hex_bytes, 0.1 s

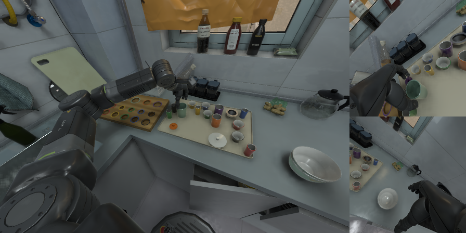R 412 219 100, 0 100 0, 52 0 85, 96, tips 15 -12 123, 21 106 124, 4 106 125, -13 107 122, -28 104 102. L 3 373 484, 0 100 0, -44 0 -90, 68, tips 15 -5 125, 24 -89 125, 6 -89 125, -10 -40 66, -21 -39 60. Base. Head 32 37. Camera 1273, -6 70 71, 100 8 0

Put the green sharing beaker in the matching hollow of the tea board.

8008008008008008000008008008008008008008008008008008008008008008008007F485080080080048A800800800800800800800800800800800800800800800800800800800800
